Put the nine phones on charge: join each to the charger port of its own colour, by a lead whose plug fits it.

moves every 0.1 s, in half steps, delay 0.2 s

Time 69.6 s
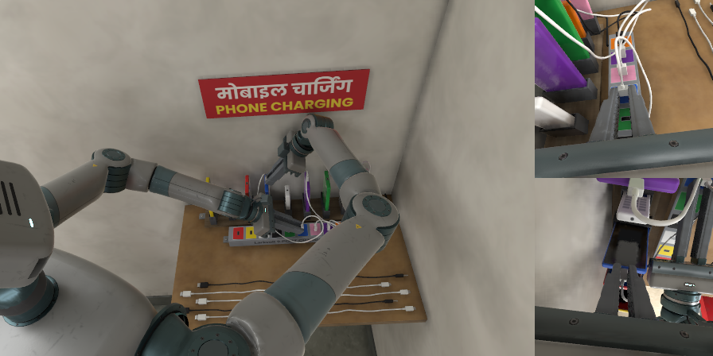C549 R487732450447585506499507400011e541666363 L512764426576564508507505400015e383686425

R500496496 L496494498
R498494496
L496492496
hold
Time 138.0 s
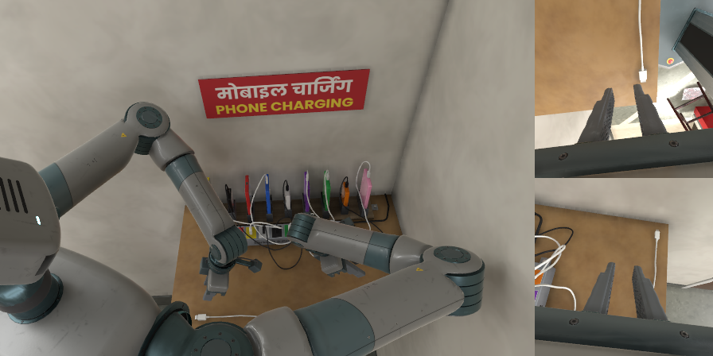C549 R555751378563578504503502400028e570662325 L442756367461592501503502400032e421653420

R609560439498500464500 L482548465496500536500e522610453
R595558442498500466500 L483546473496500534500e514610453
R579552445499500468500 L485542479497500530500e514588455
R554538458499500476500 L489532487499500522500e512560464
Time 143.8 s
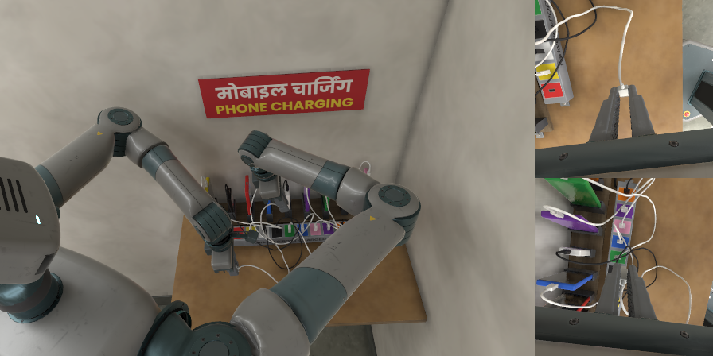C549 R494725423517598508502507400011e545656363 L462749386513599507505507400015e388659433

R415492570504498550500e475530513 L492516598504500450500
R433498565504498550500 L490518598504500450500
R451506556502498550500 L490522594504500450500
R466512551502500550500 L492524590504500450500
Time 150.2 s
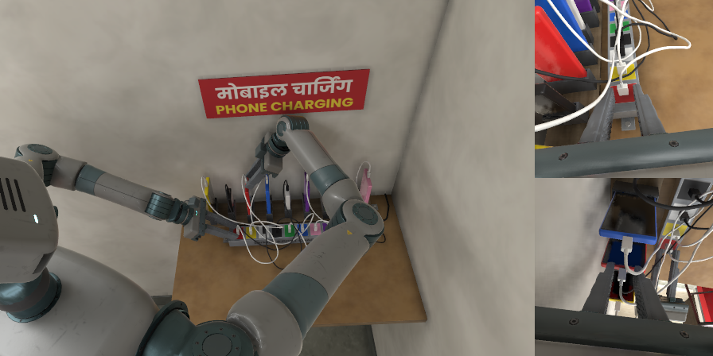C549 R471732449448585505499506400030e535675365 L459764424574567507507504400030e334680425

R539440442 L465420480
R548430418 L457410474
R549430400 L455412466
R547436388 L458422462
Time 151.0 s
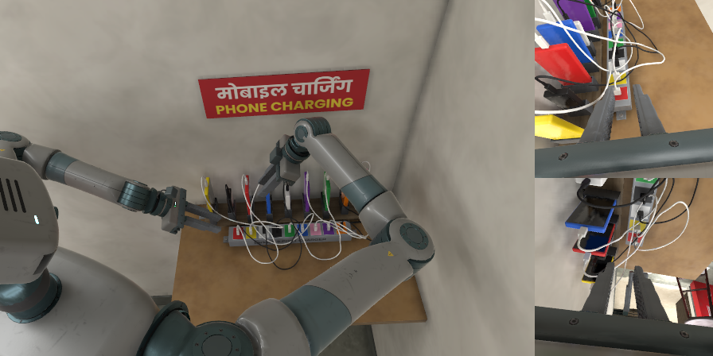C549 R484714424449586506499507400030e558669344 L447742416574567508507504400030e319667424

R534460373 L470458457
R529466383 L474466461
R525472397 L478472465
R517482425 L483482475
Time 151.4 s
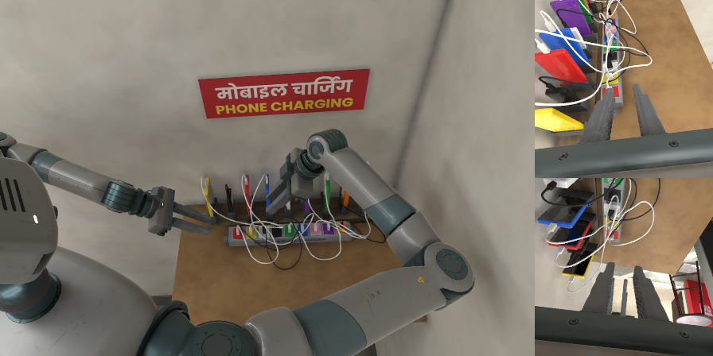C549 R490707404449586506499507400030e568665328 L442735409574567508507504400030e313664422

R512486449 L489488483
R505492472 L492494490
hold
hold
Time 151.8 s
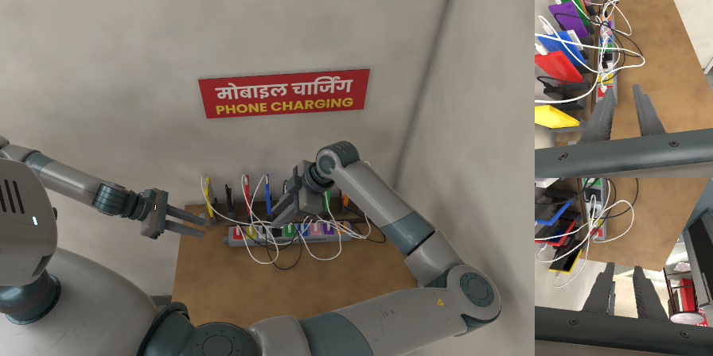C549 R493705394448585506499506400030e572663319 L440732406574567508507504400030e311664421

hold
hold
L500498498
hold
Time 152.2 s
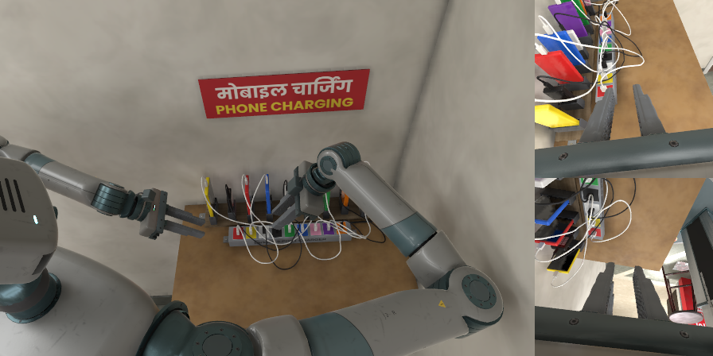C549 R493705393448585505499506400030e572663319 L440732406574567507506504400030e311664421

L500498498
hold
hold
hold
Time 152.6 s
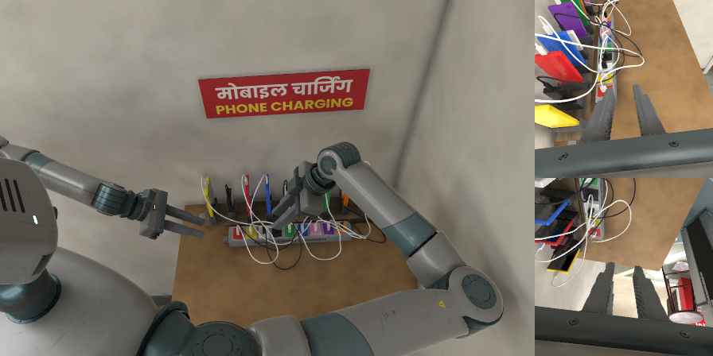C549 R493705393448585505499506400030e572663319 L440732406574567507506504400030e311664421

hold
hold
hold
hold
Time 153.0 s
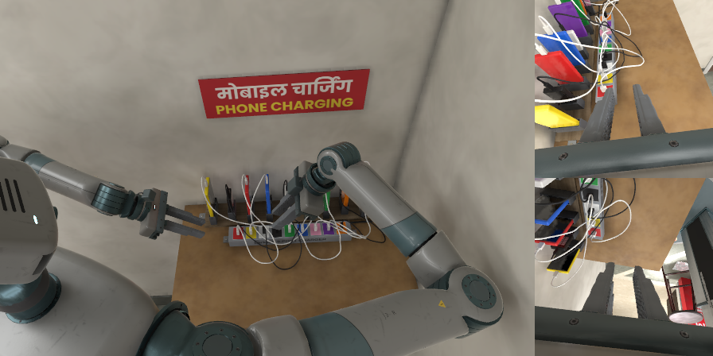C549 R493705393448585505499506400030e572663319 L440732406574567507506504400030e311664421

done
